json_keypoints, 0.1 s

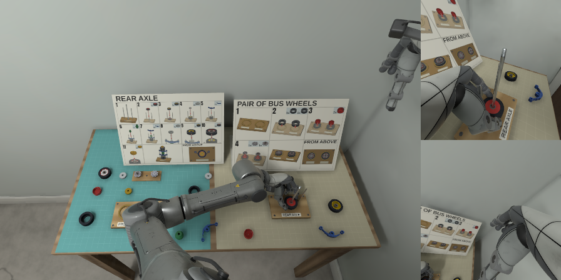R 605 47 554, 0 0 -100, 100 0 0, 104, tips 9 -10 133, 25 112 135, 7 113 135, -11 113 131. L 534 109 43, -26 -59 -77, -91 40 0, 28, tips 13 -19 134, 17 -78 136, 7 -48 68, -11 -47 60. Base. Camera 80 224 908, 55 25 -80, 40 -92 -1
{"right": {"points": [605.4, 47.2, 673.5, 543.3, 46.9, 553.7, 667.0, 46.9, 553.4], "thumb": [8.8, -10.0, 133.1], "index": [24.9, 112.2, 134.9], "middle": [6.5, 112.7, 135.3], "ring": [-11.4, 113.1, 131.3]}, "left": {"points": [565.2, 179.8, 134.6, 511.9, 118.8, 42.9, 555.7, 99.5, 42.8], "thumb": [13.4, -19.4, 134.2], "index": [16.5, -78.5, 135.6], "middle": [6.6, -48.3, 67.7], "ring": [-11.0, -46.9, 60.2]}, "base": [0.0, 0.0, 0.000]}

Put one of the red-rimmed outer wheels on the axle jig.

{"right": {"points": [605.5, 47.3, 673.5, 543.2, 47.1, 553.8, 666.9, 47.1, 553.3]}, "left": {"points": [565.2, 180.0, 129.8, 518.4, 116.4, 37.8, 549.7, 102.7, 37.7], "thumb": [13.4, -20.4, 134.2], "index": [16.5, -79.5, 135.6], "middle": [6.6, -48.4, 67.6], "ring": [-11.0, -47.0, 60.2]}, "base": [-0.1, 0.0, 0.000]}
